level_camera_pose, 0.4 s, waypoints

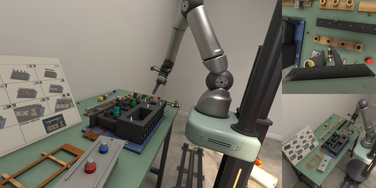R 118 227 937, -34 93 -13, 11 18 98, 27. Base. Camera 311, 3 26 97, 99 -12 0
R529557484466593487511518598027 B500500500

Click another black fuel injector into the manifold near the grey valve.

R536563482465593491508513599027
